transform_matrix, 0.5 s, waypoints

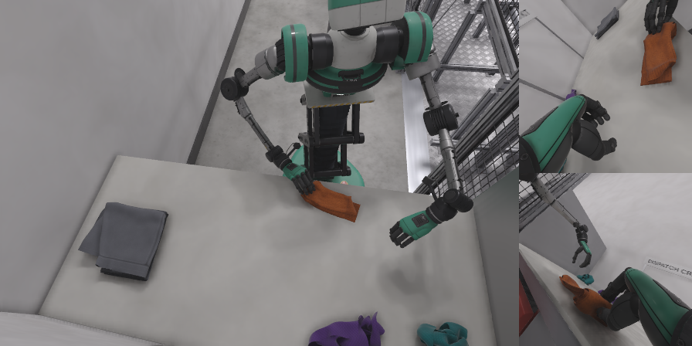R 390 -162 876, 69 48 -54, 45 30 84, 6, tips 13 29 124, 21 50 126, 4 51 128, -13 49 123, -28 49 109. L 618 114 930, 12 -3 -99, -23 97 -6, 34, tips 15 -22 124, 21 -71 125, 4 -71 125, -13 -72 122, -28 -74 109. Base. Camera 908 -317 1950, -49 -4 -87, 5 100 -8
right matrix: -0.562 0.455 0.691 0.390 0.827 0.297 0.477 -0.162 0.012 0.840 -0.543 0.876; gripper: 0.006; thumb: 0.013 0.029 0.124; index: 0.021 0.050 0.126; middle: 0.004 0.051 0.128; ring: -0.013 0.049 0.123; little: -0.028 0.049 0.109
left matrix: -0.965 -0.232 0.122 0.618 -0.237 0.971 -0.030 0.114 -0.111 -0.058 -0.992 0.930; gripper: 0.034; thumb: 0.015 -0.022 0.124; index: 0.021 -0.071 0.125; middle: 0.004 -0.071 0.125; ring: -0.013 -0.072 0.122; little: -0.028 -0.074 0.109
base: 0.000 0.000 0.000

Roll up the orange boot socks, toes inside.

right matrix: -0.566 0.491 0.662 0.388 0.824 0.325 0.464 -0.164 0.013 0.808 -0.589 0.874; gripper: 0.000; thumb: 0.019 0.068 0.106; index: 0.018 0.026 0.113; middle: 0.005 0.036 0.119; ring: -0.013 0.048 0.122; little: -0.028 0.050 0.109
left index: 0.021 -0.072 0.125; middle: 0.004 -0.072 0.125
